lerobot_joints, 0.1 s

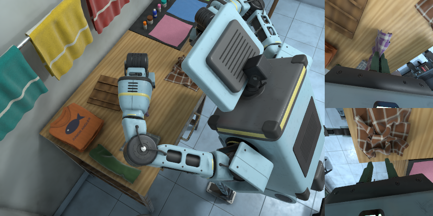R joints 137 50 -76 118 106 -106 -28, 448 -218 895, -1 0 -100, 99 17 -1, 35. L joints 148 30 -89 90 108 -101 5, 545 142 931, 0 0 -100, -84 -55 0, 4. Torso joints 231. Base. Camera 180 563 1811, 26 -40 -88, -86 -51 -2
{"right_j1.pos": 137.1, "right_j2.pos": 49.6, "right_j3.pos": -76.3, "right_j4.pos": 117.9, "right_j5.pos": 106.2, "right_j6.pos": -105.6, "right_j7.pos": -28.4, "right_grip.pos": 32, "left_j1.pos": 147.8, "left_j2.pos": 30.2, "left_j3.pos": -89.2, "left_j4.pos": 90.1, "left_j5.pos": 108.0, "left_j6.pos": -100.6, "left_j7.pos": 5.0, "left_grip.pos": 3, "t1.pos": 231.0, "forward.pos": 0.0, "left.pos": 0.0, "turn_left.pos": 0.0}

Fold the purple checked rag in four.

{"right_j1.pos": 137.3, "right_j2.pos": 49.5, "right_j3.pos": -76.2, "right_j4.pos": 117.9, "right_j5.pos": 106.4, "right_j6.pos": -105.8, "right_j7.pos": -28.4, "right_grip.pos": 32, "left_j1.pos": 148.3, "left_j2.pos": 29.7, "left_j3.pos": -90.2, "left_j4.pos": 86.9, "left_j5.pos": 107.5, "left_j6.pos": -100.5, "left_j7.pos": -7.5, "left_grip.pos": 4, "t1.pos": 229.6, "forward.pos": 0.0, "left.pos": 0.0, "turn_left.pos": 0.0}
